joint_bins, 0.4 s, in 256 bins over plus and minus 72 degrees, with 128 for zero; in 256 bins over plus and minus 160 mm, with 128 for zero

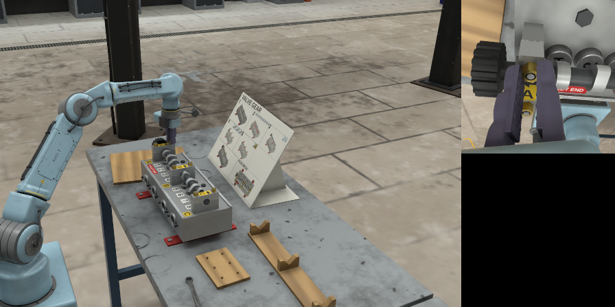R joints -44 44 -41 59 -6 104 138, 609 267 182, -1 0 -100, 34 -94 0, 12. Torso joints 439. Base. Camera 83 -1295 922, 39 81 -43, 90 -43 1

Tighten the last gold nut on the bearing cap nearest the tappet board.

128 128 128 128 128 128 128 96 128 128 128 128
